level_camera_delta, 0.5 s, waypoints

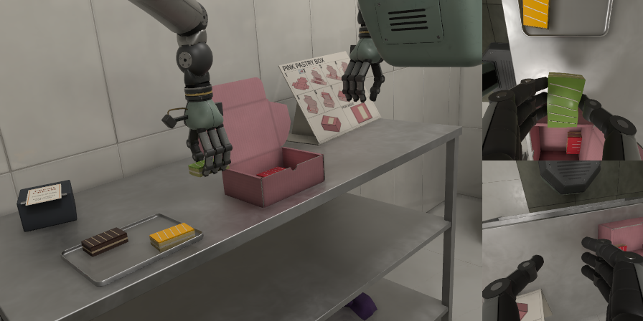R 310 217 1207, -14 98 -11, -78 -18 -60, 53, tips 0 -36 145, 23 35 147, 0 35 146, -23 34 147. L -106 293 967, -1 100 0, -61 -1 79, 36, tips 0 28 145, 23 -26 146, 0 -26 146, -23 -26 146. Base. Camera 1214, -3 29 96, 99 10 0

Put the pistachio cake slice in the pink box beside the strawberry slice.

R500500500500500500501t500500500i500501500m500500500r500500500 L587497566500502499498t500500500i500500500m500501499r500500500 B500500500
